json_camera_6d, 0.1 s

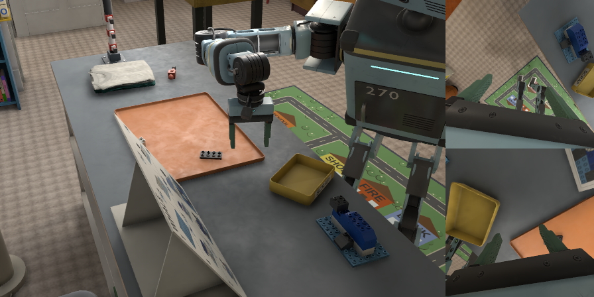R 70 -16 1243, 1 84 54, -100 5 -6, 77. L 543 -2 998, 0 84 55, -89 -25 39, 110. Base. Camera 780, 0 -84 -55
{"right": {"position": [0.070, -0.016, 1.243], "rotation": [0.075, 0.540, -0.839, -0.997, 0.049, -0.058], "gripper": 0.077}, "left": {"position": [0.543, -0.002, 0.998], "rotation": [-0.463, 0.485, -0.742, -0.886, -0.254, 0.387], "gripper": 0.110}, "base": [0.000, 0.000, 0.000]}

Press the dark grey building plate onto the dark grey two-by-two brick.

{"right": {"position": [0.029, -0.036, 1.274], "rotation": [0.022, 0.545, -0.838, -1.000, 0.018, -0.015], "gripper": 0.077}, "left": {"position": [0.543, -0.002, 0.999], "rotation": [-0.463, 0.485, -0.742, -0.886, -0.254, 0.387], "gripper": 0.110}, "base": [0.000, 0.000, 0.000]}
